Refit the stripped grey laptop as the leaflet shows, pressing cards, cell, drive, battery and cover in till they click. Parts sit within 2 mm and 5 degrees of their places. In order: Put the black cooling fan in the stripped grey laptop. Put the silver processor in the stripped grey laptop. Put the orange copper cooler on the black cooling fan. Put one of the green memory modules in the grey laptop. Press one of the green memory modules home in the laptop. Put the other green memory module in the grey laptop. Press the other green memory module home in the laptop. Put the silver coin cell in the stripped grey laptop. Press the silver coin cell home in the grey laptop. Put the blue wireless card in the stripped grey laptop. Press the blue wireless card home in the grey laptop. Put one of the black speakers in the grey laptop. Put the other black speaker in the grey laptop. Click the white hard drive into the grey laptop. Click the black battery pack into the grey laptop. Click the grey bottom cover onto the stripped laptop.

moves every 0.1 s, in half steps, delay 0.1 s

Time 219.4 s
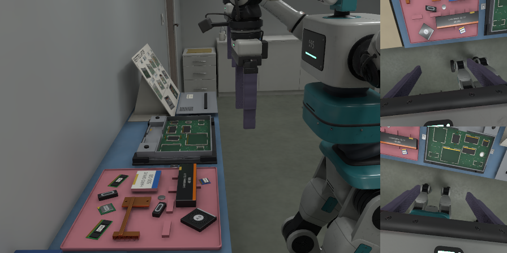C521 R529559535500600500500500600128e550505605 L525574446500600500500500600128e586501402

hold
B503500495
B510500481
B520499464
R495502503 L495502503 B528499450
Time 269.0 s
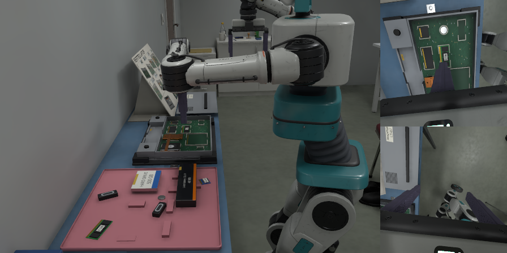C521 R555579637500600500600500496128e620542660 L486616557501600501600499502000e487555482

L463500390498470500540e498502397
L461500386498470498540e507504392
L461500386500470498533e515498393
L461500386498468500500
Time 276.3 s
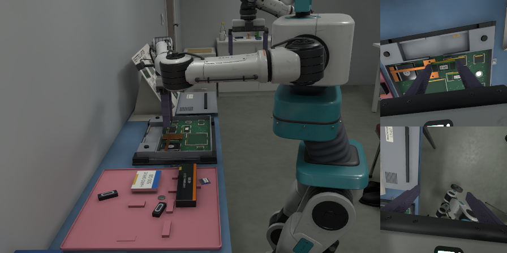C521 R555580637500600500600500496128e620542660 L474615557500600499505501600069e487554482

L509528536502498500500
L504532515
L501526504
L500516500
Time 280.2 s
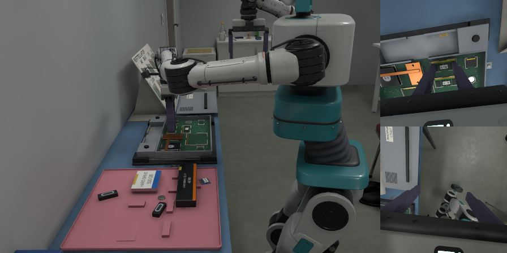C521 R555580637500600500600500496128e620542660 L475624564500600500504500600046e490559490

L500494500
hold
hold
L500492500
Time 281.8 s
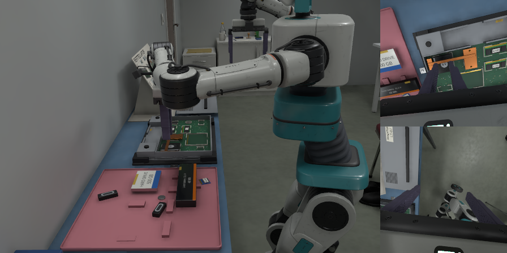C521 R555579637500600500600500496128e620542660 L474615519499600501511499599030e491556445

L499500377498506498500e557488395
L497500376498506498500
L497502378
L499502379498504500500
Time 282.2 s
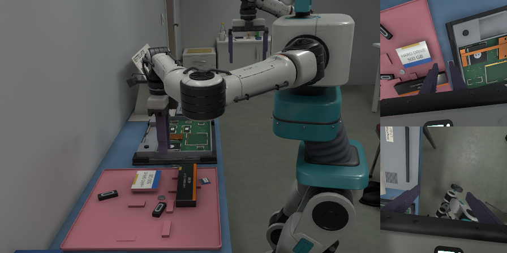C521 R555579637500600500600500496128e620542660 L474615488500600501516499599030e508554417

L499502379498506500500
L497506389498506500500
L497514405498504500500
L497526431
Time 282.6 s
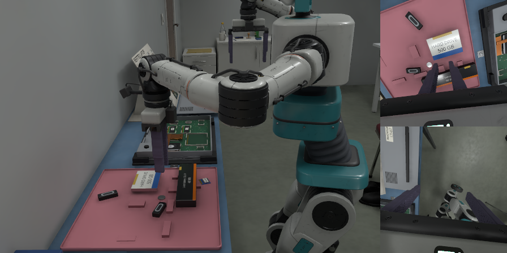C521 R555579637500600500600500496128e620542660 L474615465500600501520499598030e521552406

L498534457500502500500
L499530480
L501522494
hold
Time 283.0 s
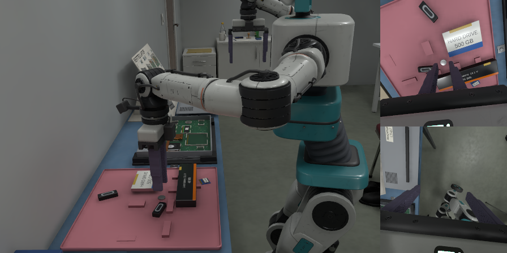C521 R555579637500600500600500496128e620542660 L474622454500600501521499598030e528551401

L500504502
hold
hold
L500510500498500500497
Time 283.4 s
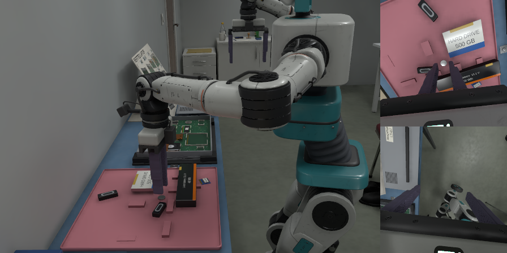C521 R555579637500600500600500496128e620542660 L474623454500600501521499598030e528551401

L500520500
L500524500
L500524500
L500520500
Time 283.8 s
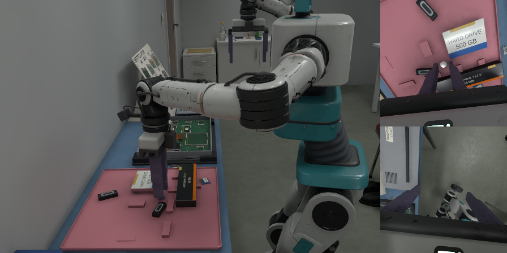C521 R555579637500600500600500496128e620542660 L474627455500600500521500598027e527552402

L500512498
L500504500
hold
L500500500500498500490
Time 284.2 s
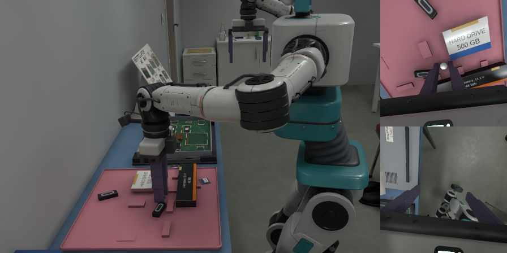C521 R555579637500600500600500496128e620542660 L474630454500600500521500598027e527553402

hold
L500500500500500500500
hold
hold
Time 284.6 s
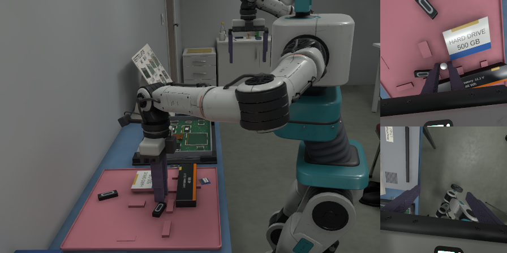C521 R555579637500600500600500496128e620542660 L474630454500600500521500598019e527553402

hold
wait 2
L500492500
L500480500
L500464500
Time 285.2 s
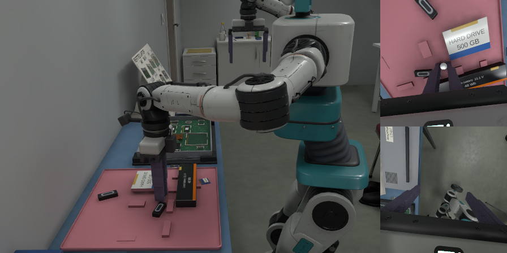C521 R555579637500600500600500496128e620542660 L474628454500600500521500598019e527553402

L501452504
L503448521
L506454541
L509468568
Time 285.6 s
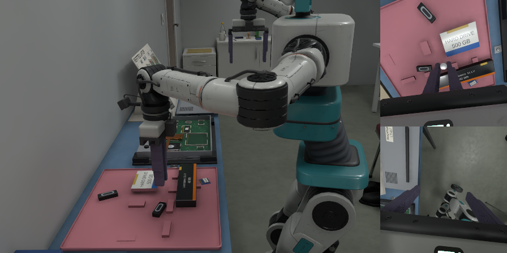C521 R555579637500600500600500496128e620542660 L474618458500600500521500598019e526551402

L513484593e440504540
L515494609e430506553
L514498617e424508566
L516500619
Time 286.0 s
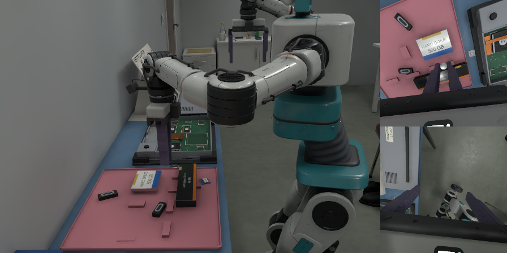C521 R555579637500600500600500496128e620542660 L477615479500600500521500598019e514553411

L518500620
L518500620
L516500619
L516500619e452504600
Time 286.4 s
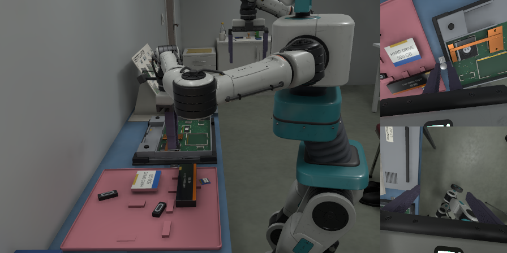C521 R555579637500600500600500496128e620542660 L480615505500600499521501598019e498555430

L516500619e459498607
L516500619e469498609
L518500620e479502610
L516500621e489500611
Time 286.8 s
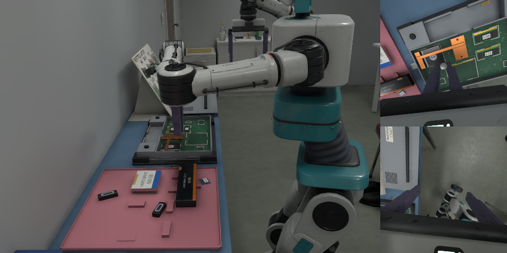C521 R555579637500600500600500496128e620542660 L484615532500600499521501598019e488556454

L516500619e498502615
L516498619e507494610
L516500619
L514502615
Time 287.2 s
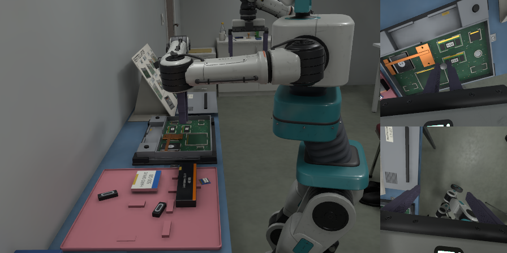C521 R555579637500600500600500496128e620542660 L487615558500600499521501598019e487555481

L514506607
L510514586
L505522563
L501530536
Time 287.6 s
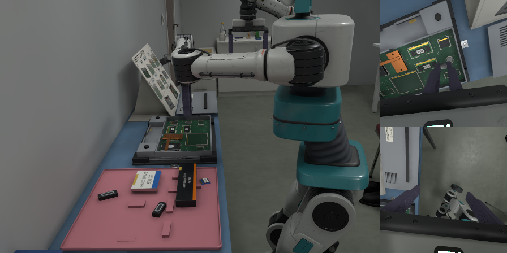C521 R555579637500600500600500496128e620542660 L490617580500600499521501598019e494555504

L500532514
L497526504
L498516502
L500508500
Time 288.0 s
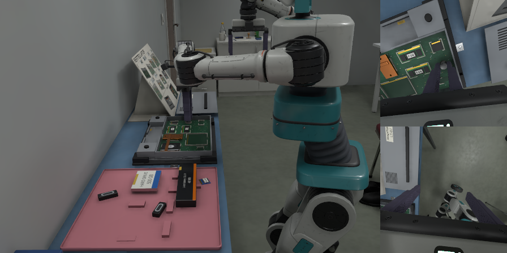C521 R555579637500600500600500496128e620542660 L490623583500600500521500598019e497558508

L500502498502500500500
hold
L500500500
hold
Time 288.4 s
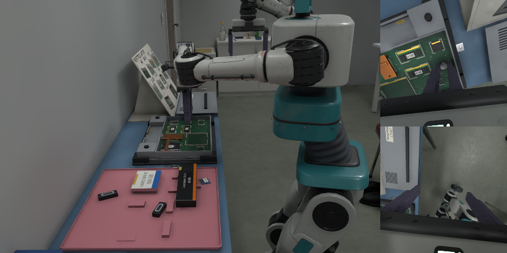C521 R555579637500600500600500496128e620542660 L490623583500600501521499598019e496558507

L500502500
L500504500
L500506500
L500506500
hold
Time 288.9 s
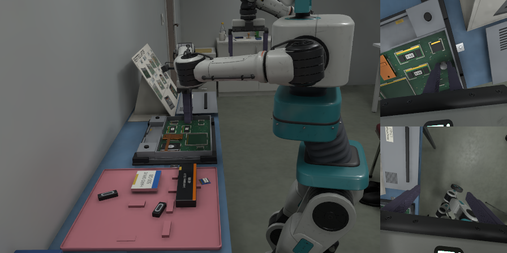C521 R555579637500600500600500496128e620542660 L490624583500600501521499598019e497559508

L500502500
L500502500
hold
hold
L500500500500500500510
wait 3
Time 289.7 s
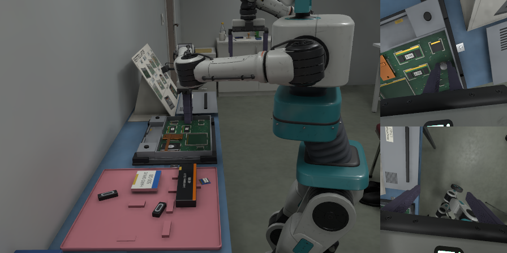C521 R555579637500600500600500496128e620542660 L490625583500600501521499598019e497559508

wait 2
L500498500
L498490500
L498488500500500500471
hold
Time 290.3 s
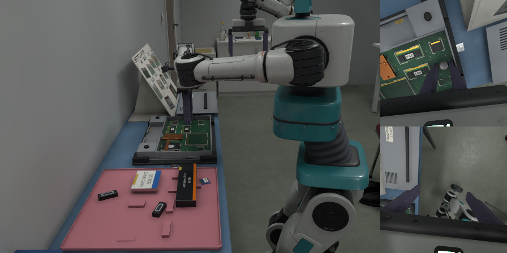C521 R555579637500600500600500496128e620542660 L490624583500600501521499598029e496559508

hold
L500500500
hold
hold
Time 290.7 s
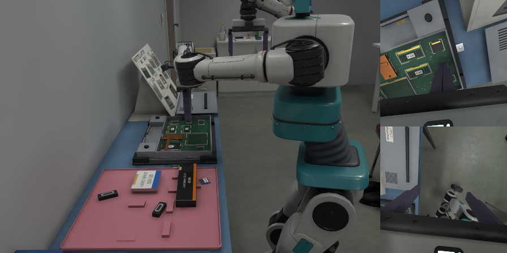C521 R555579637500600500600500496128e620542660 L490623583500600501521499598000e496558508

L500504500e500494502
L500510500
L500518500
L500524500
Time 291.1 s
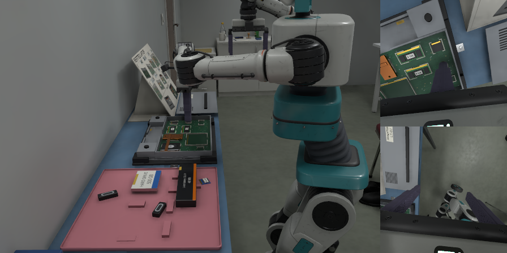C521 R555579637500600500600500496128e620542660 L490624583500600501521499598000e496558508

L500520500
L502502500
L502494500
hold
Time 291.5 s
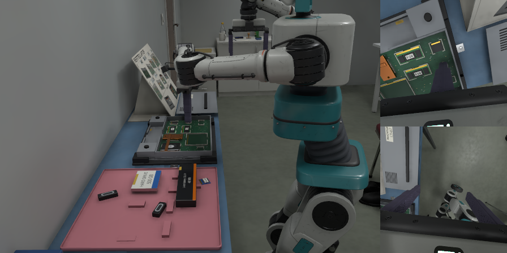C521 R555579637500600500600500496128e620542660 L490624583500600501521499598000e497558508

hold
hold
L498500500
hold
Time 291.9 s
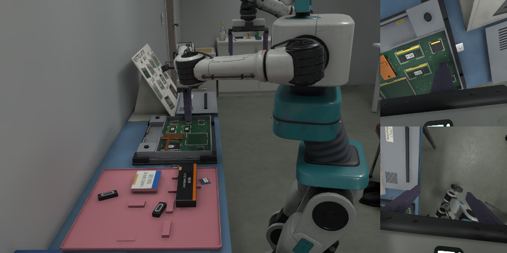C521 R555579637500600500600500496128e620542660 L490624583500600501521499598000e497558508

hold
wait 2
L498490500
L499480496
L502470484500498500500
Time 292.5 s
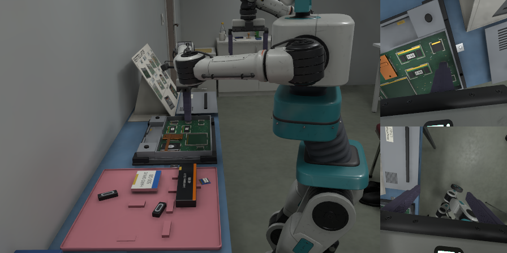C521 R555579637500600500600500496128e620542660 L490622583500600501521499598000e496558508

L504464468500496500540
L504468442500494500500
L508480416500490500500e467496421
L511492394498486498500e467502401
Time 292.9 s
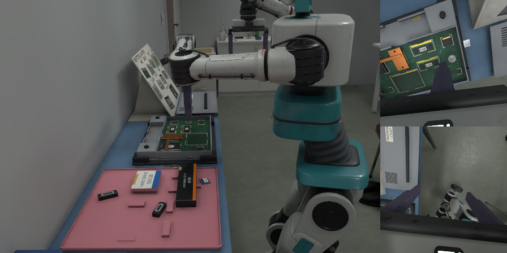C521 R555579637500600500600500496128e620542660 L491615570499600501516499599001e490555495

L512498383498486498500e473504389
L513502379498486498500
L515502377498484498500
L513500377498484498500
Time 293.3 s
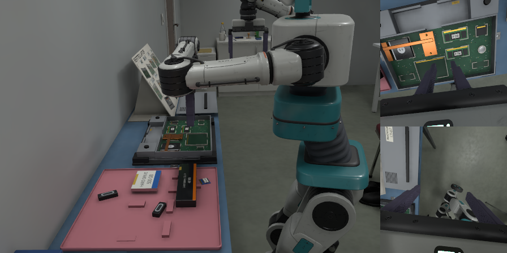C521 R555579637500600500600500496128e620542660 L494615548499600502506499600040e487556476

L513500377498484498500
L513502377498484498500
L513502377496486497500e533494379
L513502377496486497500e547490381
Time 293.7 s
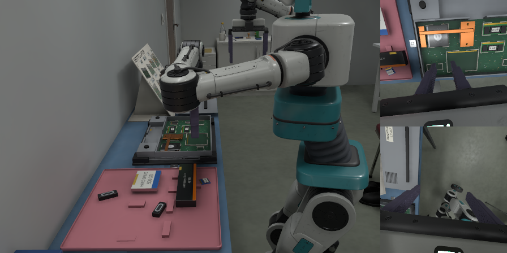C521 R555579637500600500600500496128e620542660 L497615521499600502494498600040e490558449

L513500379498484500500e561492377
L513502377498484500500e575484383
L513504379498486498500
L511506390498486498500
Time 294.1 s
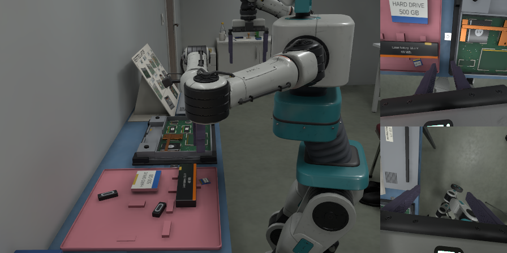C521 R555579637500600500600500496128e620542660 L500615491499600502481498598040e509554415

L511514405498488500500
L507524432498492500500
L504532458498494498500
L501530480
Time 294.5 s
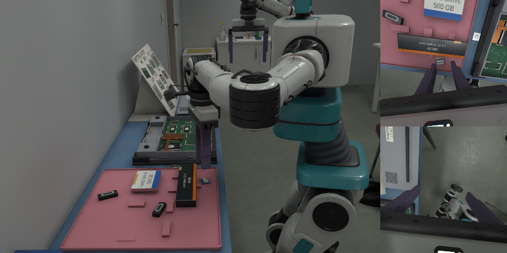C521 R555579637500600500600500496128e620542660 L502619476499600501475499597040e523552404

L499522494
L500512500
L500504500
hold
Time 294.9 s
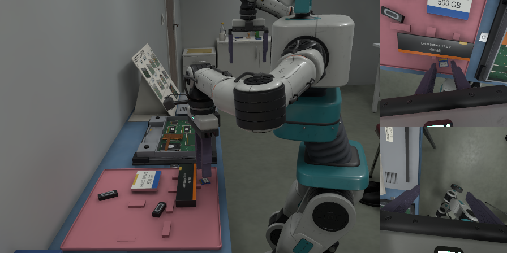C521 R555579637500600500600500496128e620542660 L502623474500600501474499597040e526553402

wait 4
L502500502
hold
L500500500
hold
hold
L500510500
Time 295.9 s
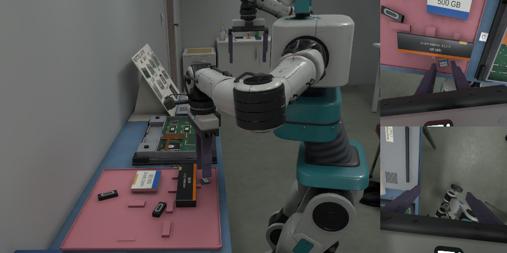C521 R555579637500600500600500496128e620542660 L502623474500600501474499597040e526553402

L500520500498500500500
L500526498
L500524498
L500518500
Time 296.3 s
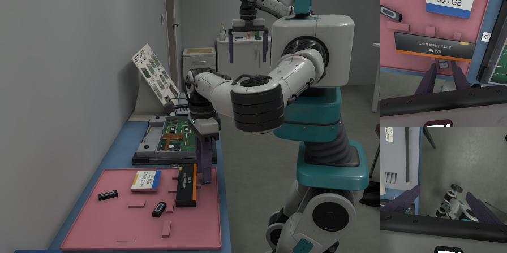C521 R555579637500600500600500496128e620542660 L502627474500600500474500597040e525554403

L500512500
L500506500
hold
hold
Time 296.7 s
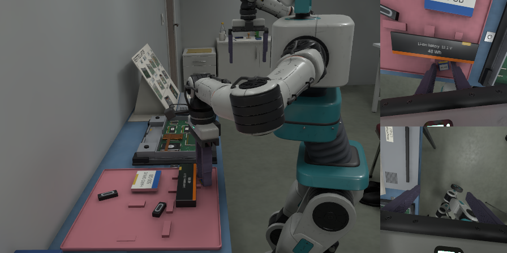C521 R555579637500600500600500496128e620542660 L502630474500600500474500597040e525554403

L500500500500500500485
hold
hold
hold
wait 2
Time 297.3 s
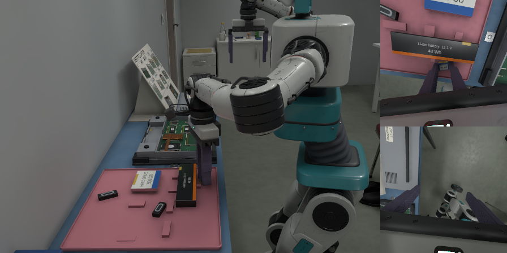C521 R555579637500600500600500496128e620542660 L502630474500600500474500597029e525554403

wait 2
L500492500
L500480500
L500464500
L499452504
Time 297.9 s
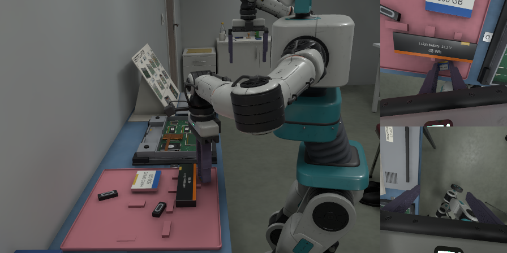C521 R555579637500600500600500496128e620542660 L502626474500600500474500597029e525554403

L495450520500502500500
L493454537
L485468563500504500500
L480482586500508500500e413510573
